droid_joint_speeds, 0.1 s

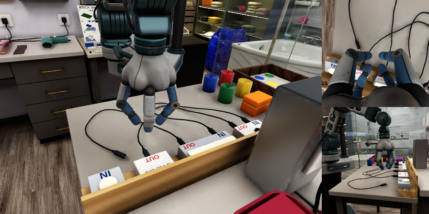R joints 5 -41 23 99 0 59 -74, 546 218 92, -1 -1 -100, -33 94 -1, 33, tips 0 -26 158, 26 0 157, 0 26 158, -27 0 158. Torso joints 576. Base. Camera 908 334 360, -83 -20 -53, -26 96 5

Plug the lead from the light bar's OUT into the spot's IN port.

[0.32, 0.09, 0.05, -0.05, -0.05, -0.04, -0.88, 0.79, 0.000, 0.000, 0.000, 0.000, 0.000, 0.000, 0.000, 0.000, 0.000, 0.000, 0.000, 0.000, 0.000, 0.000, 0.000, 0.00]
